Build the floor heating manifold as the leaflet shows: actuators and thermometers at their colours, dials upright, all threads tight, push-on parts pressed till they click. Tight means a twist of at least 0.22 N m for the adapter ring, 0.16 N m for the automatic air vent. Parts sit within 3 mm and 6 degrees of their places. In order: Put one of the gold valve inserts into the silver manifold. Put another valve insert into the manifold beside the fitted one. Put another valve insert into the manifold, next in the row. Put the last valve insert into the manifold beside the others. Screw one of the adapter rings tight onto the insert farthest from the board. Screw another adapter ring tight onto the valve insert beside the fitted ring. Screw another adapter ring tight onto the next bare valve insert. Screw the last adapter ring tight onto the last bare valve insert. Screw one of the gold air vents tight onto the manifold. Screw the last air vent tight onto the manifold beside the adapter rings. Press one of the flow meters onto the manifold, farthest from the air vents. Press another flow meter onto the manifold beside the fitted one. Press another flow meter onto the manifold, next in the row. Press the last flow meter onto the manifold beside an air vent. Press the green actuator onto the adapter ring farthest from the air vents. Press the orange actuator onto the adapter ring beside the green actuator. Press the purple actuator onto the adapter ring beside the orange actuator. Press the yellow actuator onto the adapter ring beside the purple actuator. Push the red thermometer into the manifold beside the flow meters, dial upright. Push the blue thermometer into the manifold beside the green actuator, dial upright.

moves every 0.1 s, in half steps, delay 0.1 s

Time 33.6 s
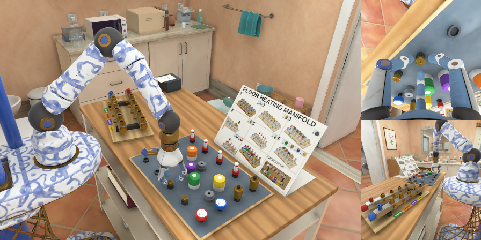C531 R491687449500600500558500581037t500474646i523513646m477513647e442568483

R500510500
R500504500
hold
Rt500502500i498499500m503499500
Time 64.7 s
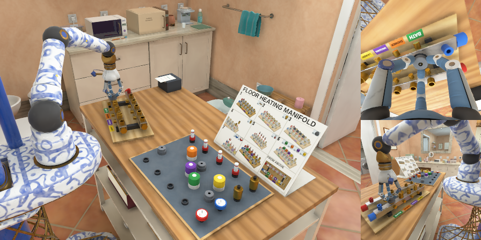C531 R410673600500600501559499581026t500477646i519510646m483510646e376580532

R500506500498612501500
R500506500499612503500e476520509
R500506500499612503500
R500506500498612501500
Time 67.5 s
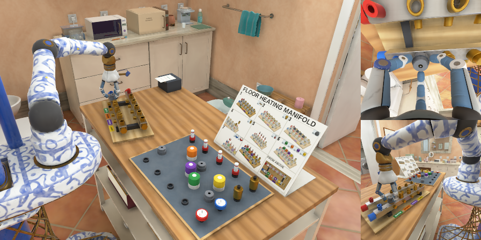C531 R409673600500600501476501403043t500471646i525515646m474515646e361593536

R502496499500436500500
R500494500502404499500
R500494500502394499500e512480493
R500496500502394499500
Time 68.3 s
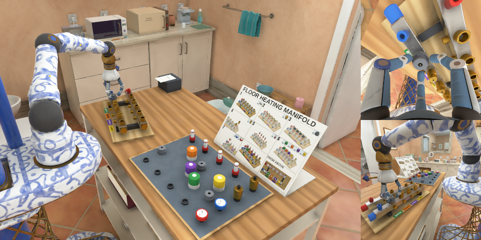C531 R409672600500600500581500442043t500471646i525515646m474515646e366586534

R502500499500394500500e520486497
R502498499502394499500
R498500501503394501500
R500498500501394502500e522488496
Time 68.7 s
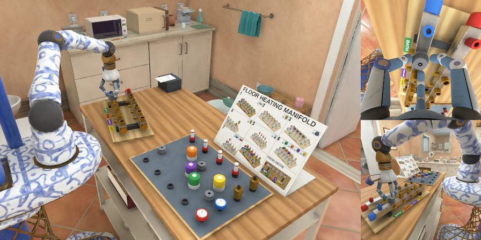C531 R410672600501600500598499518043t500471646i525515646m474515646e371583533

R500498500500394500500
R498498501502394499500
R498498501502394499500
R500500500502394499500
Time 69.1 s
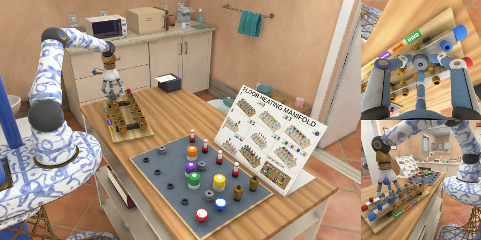C531 R409672600500600500557500582043t500471646i525515646m474515646e376580532

R500500500502394499500e521490494
R500498500502394499500
R499498498500394500500
R502498499500394500500
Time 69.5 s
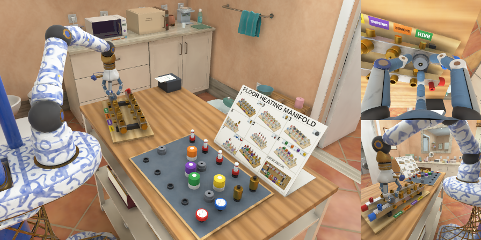C531 R409672600501600500482500598043t500471646i525515646m474515646e381577531

R500502500502394499500e522494496
R500502500503394501500t500504500i497497500m504498500
R499502498500394500500
R502502499500416500500t500504500
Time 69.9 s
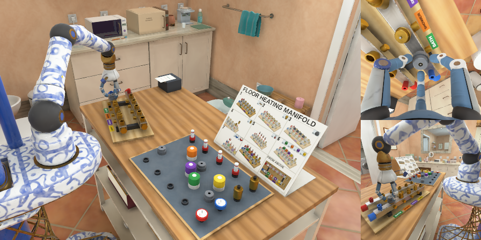C531 R409673600500600500418500557041t500472646i525515646m475515646e386576530

R500502500502458499500t500504500i497498500m504498500
Rt500504500i497498500m503498500
R497498499500500500500t500504500i497498500m503498500
R498500501t500499500i501501500m504498500
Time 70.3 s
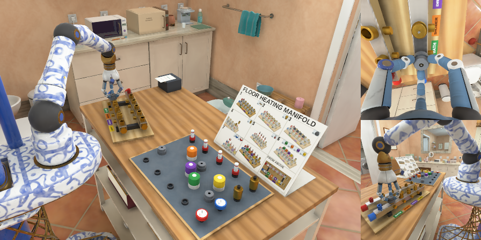C531 R410673600500600500402500522033t500476646i522512646m479513646e389575529

Rt500502499i497499499m503498499
R500500500500526500500t500509496i489494495m510494495
R499502498498570501500t500513495i485491493m513492493e478504504
R499502498498600501500t500513495m513492493
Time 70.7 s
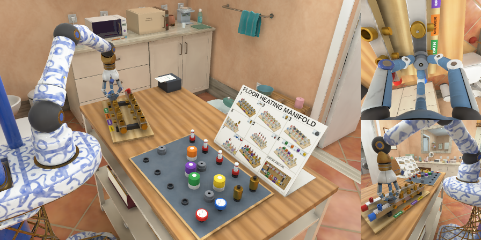C531 R410673600500600500404500529029t500477646i520511646m482511646e389575529

R500500500498610501500
R500500500498610501500t500514494i485492493m514490492
R500502500498612501500t500515493i483491491m516489491e468510506
R499502498498612501500t500516493i481491491m517488491
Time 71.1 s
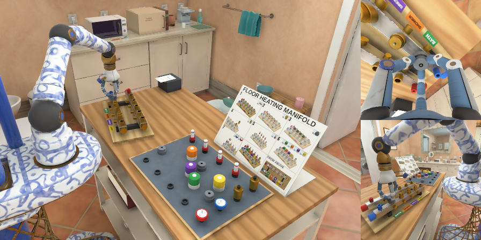C531 R410673600500600500451500587027t500479646i520510646m483511645e384577530

R500502500498612501500m516488491
R500502500498610501500
R500502500497610499500
R500502500497612499500e470518507
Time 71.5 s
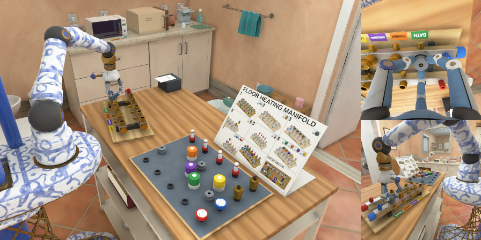C531 R410673600500600500531500595027t500479646i519510646m482511645e378579532

R500502500498612501500
R500504500498612501500
R500504500498612501500e475520507
R500504500498612501500
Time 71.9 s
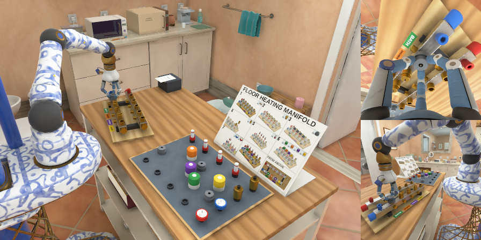C531 R410673600500600500591500542027t500479646i519510646m482511646e372582533

R501504502498610501500
R501504502498610501500m516487491
R501504502498612501500e478524508
R502504499498612501500
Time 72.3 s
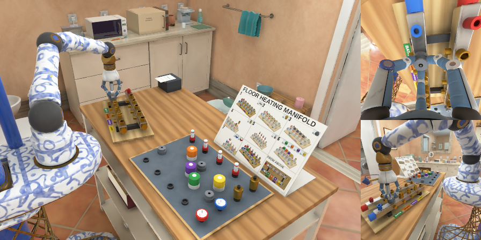C531 R409673600500600500596500472027t500479646i519510646m482511646e368586534

R502504499498612501500
R502504499498612501500
R503506501498612501500e481526507
R502506499498612501500
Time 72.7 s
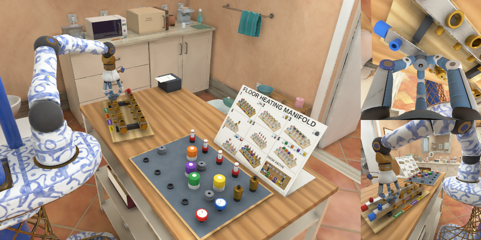C531 R409673600500600500535500406027t500479646i518511646m482511646e364590535

R502506499498612501500
R502506499498588501500
R503504501498544501500
Ri483490491m517487490
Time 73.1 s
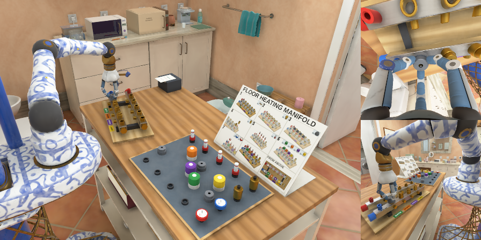C531 R409673600500600500461500408027t500479646i518511646m481511646e361594536

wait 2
Rt500508497i491494496m509493496
Rt500501500i499500500m501500500
Rt500499500i501500500m499500500
Rt500498500i501501500m498501500
Rt500498500i502501500m498500500
Rt500497500i502501500m498501500
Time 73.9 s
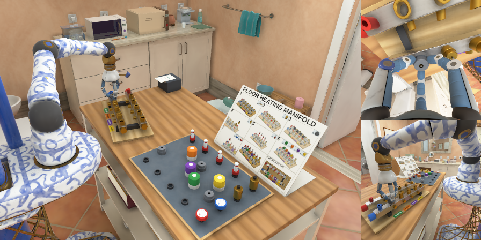C531 R409673600500600500456500410030t500478646i520512646m480512646e361594537

Rt500493500i506503500m495503500
Rt500493500i506503501m494503500
R501500497t500496500i504502501
Rm498501500
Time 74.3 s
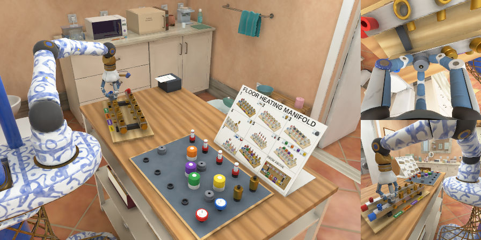C531 R409674600500600500456500410041t500471646i524515646m476514646e361594537

hold
Rm501500500
R500498500502476499500e497500499
R500496500502432499500
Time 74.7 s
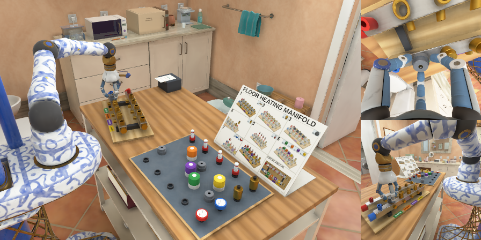C531 R410674600500600500458500409044t500470646i526515647m474515646e361594537

R500494500502400499500
R500494500502388499500
R500496500502388499500e513480495
R500498500502388499500
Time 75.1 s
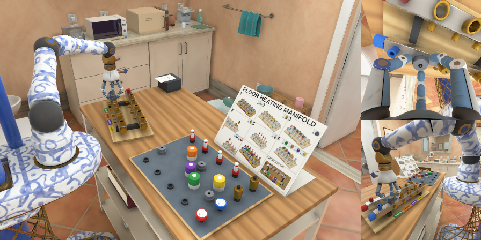C531 R409673600500600500528500404044t500470646i526515647m474515646e363591536

R500498500502388499500
R500498500503388501500e518482496
R499498498503388501500
R500500500502388499500
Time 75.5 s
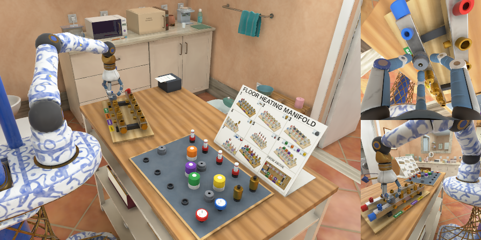C531 R410673600500600500590500456044t500470646i526515647m474515646e367587534

R500498500502388499500
R500498500502388499500
R500498500502388499500e518488496
R500498500502388499500
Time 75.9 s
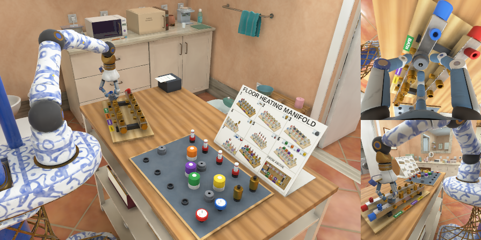C531 R410673600500600500596500527044t500470646i526515647m474515646e371582533

R500500500500388500500
R500498500500388500500
R500498500502388499500
R499500498503388501500
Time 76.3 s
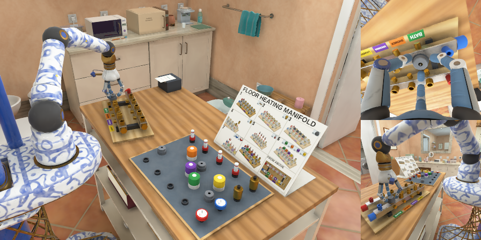C531 R410673600500600500536500593044t500470646i526515647m474515646e376580532

R500498500503390501500e522490496
R500498500500390500500
R500500500502388499500
R500500500502388499500
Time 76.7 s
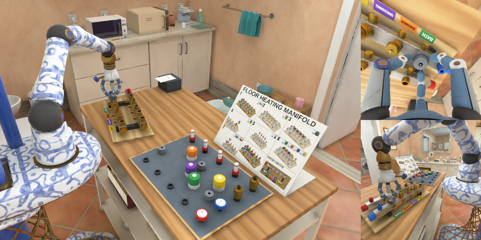C531 R409673600500600500456500590044t500470646i526515647m474515646e382577531

R500502500502388499500t500504500i495497500m504497500
R500502500502388499500
R500502500502414499500t500504500e516498496
R500500500500458500500t500504500i495497500m504498500
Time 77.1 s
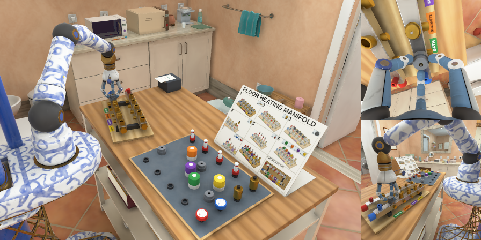C531 R410673600500600500404500530036t500474646i522513647m477513646e388575529

R497500499500488500500t500504500i495497500m504498500
Rt500504500i495497500m504498500
R502500499t500499500i500500499m504498500
Rt500503499i495497498m503498499
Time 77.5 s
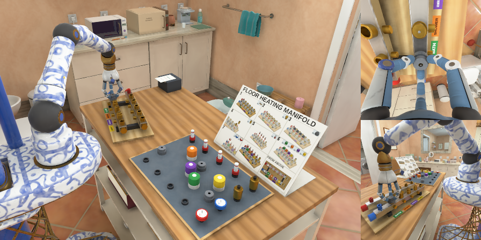C531 R409673600500600500402500519030t500477647i520512648m480511647e389575529

R500502500500526500500t500509496i487492493m511493494
R500502500498570501500t500515494i480488490m517490491
R500502500498600501500t500511496i483491492m513492493
R500500500498610501500t500511496i483491492m514491493
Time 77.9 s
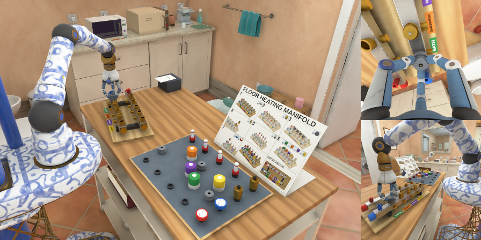C531 R409674600500600500413500550027t500478646i519510646m482510646e387576530

R502502499498612501500t500513494i481490490m516491491e469510507
R502502499498612501500t500515493i480489489m518490490
R499502498498610501500i479488488m519489489
R500502500498612501500t500515493
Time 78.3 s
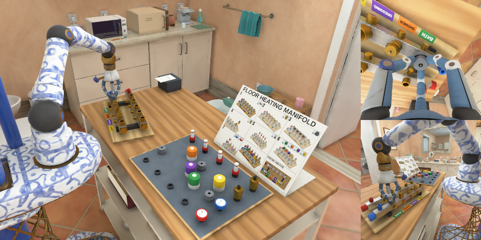C531 R410674600500600500477500597027t500478646i519511646m482510646e381578531

R500502500498612501500
R499502498498612501500e469516507
R499502498498612501500
R500504500498610501500
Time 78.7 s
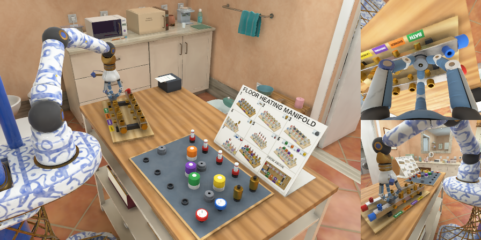C531 R410673600500600501557499582027t500478646i518511646m482510646e376580532

R500504500498610501500
R500504500498612501500
R500504500498612501500e476522509
R500504500498612501500
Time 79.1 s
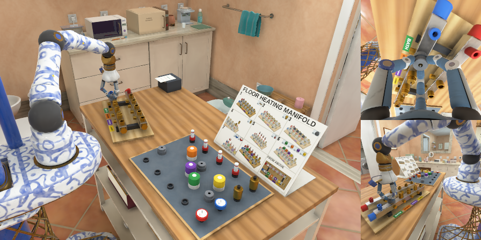C531 R410673600501600500599499515027t500478646i518511646m482510646e371583533

R500504500498612501500
R500504500498612501500e479522508
R500504500498610501500
R500504500498610501500i481487489m520491489
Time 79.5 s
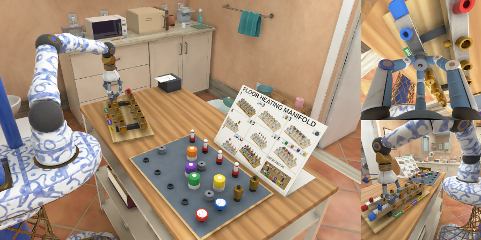C531 R410673600501600500578500437027t500478646i518511646m481510646e366587535

R500504500498612501500e483524506
R500504500498612501500
R503506501498612501500
R503506501498612501500e486524507
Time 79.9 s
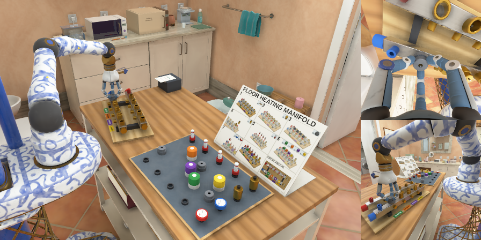C531 R409673600500600500507500400027t500478646i518511646m481510646e363592536

R503506501498586501500
R503506501500544500500
hold
hold
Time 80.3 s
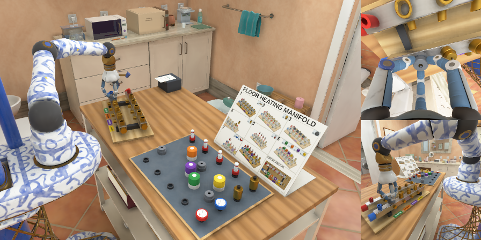C531 R409673600500600500458500409027t500478646i518511646m481510646e360595537

Rt500511495i486490493m516492492
R503504501t500504499i495496498m506497498
Rt500499500i501500500m499500500
Ri501500500m499500500
R502504499t500498500i502501500m499501500
Rt500497500i502501500m498501500
Rt500495500i506503500m496502500
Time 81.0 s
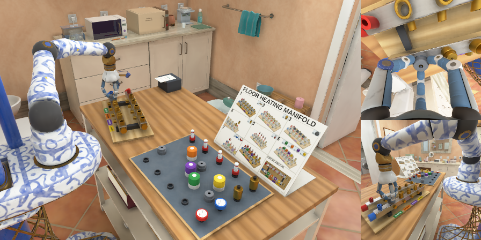C531 R409673600500600500458500409031t500477646i519513646m479512646e360595537

Ri507503500m495503500
Rt500497500i505502500m495503500
Ri502500500m498501500
Rt500499500
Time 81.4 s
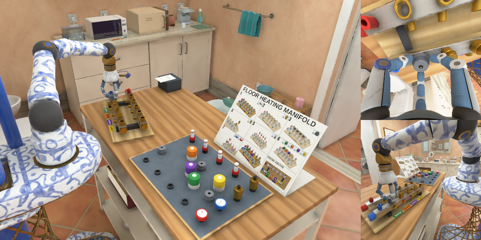C531 R410674600500600500458500409042t500472646i525515646m475514646e360595537

hold
R500498500500492500500
R500496500500456500500
R500496500502418499500
R500496500502398499500e511482496
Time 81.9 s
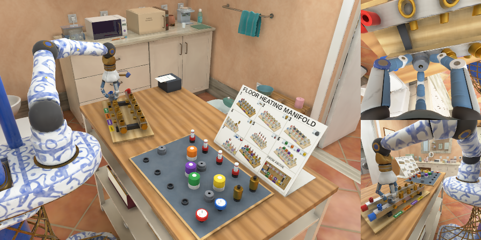C531 R409674600500600500471500404043t500471646i525515646m474515646e361594537

R500496500502394499500
R500496500503394501500
R500498500503394501500e515482494
R500498500502394499500
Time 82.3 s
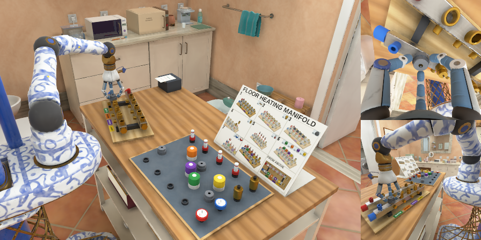C531 R409673600500600500545500411043t500471646i525515646m474515646e364589535

R500498500502394499500
R500498500502394499500
R502500499502394499500e518484496
R499498498500394500500
